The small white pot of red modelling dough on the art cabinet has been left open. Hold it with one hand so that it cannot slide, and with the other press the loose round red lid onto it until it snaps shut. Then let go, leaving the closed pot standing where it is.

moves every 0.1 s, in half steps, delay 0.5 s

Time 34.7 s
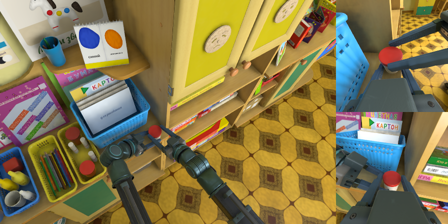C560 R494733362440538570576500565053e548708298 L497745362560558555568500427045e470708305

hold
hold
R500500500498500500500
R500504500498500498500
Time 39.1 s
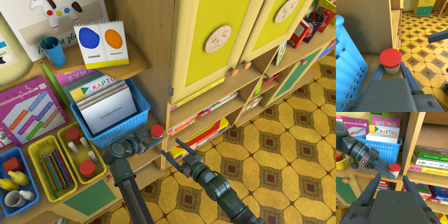C560 R509729345439533572576500565063e563708280 L499745364560558555568500427045e472708307

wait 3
L500496496
L493494492
L487492485502498500500
L480490477504496498500
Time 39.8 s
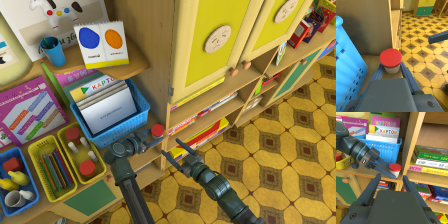C560 R509729345439533572576500565063e563708280 L499745364560558555568500427058e472708307

L474488468504494498500
L469488460504492496500
L465486452504490496500
L465484450506490496500
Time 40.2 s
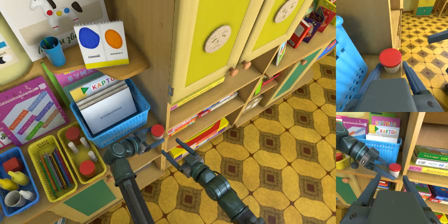C560 R509729345439533572576500565063e563708280 L498745363560558556568500427060e471708305

L467484450506492496500
L473488460504494496500
L480490471502494498500
L491492485
